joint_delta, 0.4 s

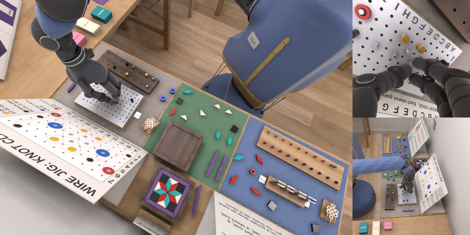R joints 131 25 -124 92 -63 47 7, 794 -83 54, -11 23 -97, -87 45 21, 0, tips 0 -10 176, 15 11 178, -15 6 177. Torso joints 324. Base. Camera 757 255 634, -22 -26 -94, -86 50 6

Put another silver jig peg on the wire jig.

R498501501501501497501500t500501500i500499500m500500500 B500500500
